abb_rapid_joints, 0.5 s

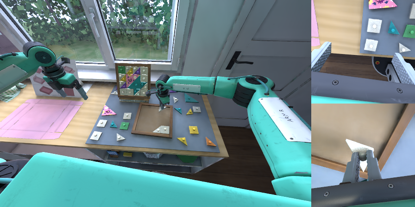R joints 86 9 -104 80 -91 75 -50, 598 43 836, -1 0 -100, 85 53 -1, 13. L joints 56 85 -44 117 93 -102 31, 441 481 1029, 0 0 -100, 0 -100 0, 110. Torso joints 613. Base. Head 9 49. Camera 132 15 1401, 65 10 -75, 15 -99 0
T_ROB_R: MoveAbsJ [86.1,9.0,-103.7,80.4,-91.1,75.2,-50.3], vmax, fine, tool0;
T_ROB_R: g_MoveTo 13.4;
T_ROB_L: MoveAbsJ [56.4,85.2,-44.0,116.9,93.4,-102.4,31.1], vmax, fine, tool0;
T_ROB_L: g_MoveTo 110.0;
Set_torso [613.2];
Set_base [0.0,0.0,0.0];
Set_head [8.9,48.7];

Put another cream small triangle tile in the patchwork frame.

T_ROB_R: MoveAbsJ [84.0,-4.0,-103.1,63.0,-89.5,75.5,-54.9], vmax, fine, tool0;
T_ROB_R: g_MoveTo 8.4;
T_ROB_L: MoveAbsJ [56.5,85.1,-44.0,117.0,93.4,-102.5,31.3], vmax, fine, tool0;
Set_base [0.1,0.1,0.0];
